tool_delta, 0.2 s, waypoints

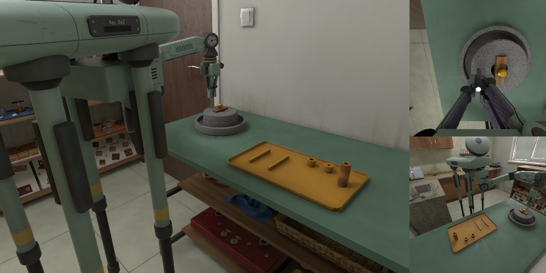R 18 318 1288, 0 100 0, 68 0 -73, 6. Base. Camera 474, -1 39 92, 100 4 0

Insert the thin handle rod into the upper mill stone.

R500500506500500500495 B500500500
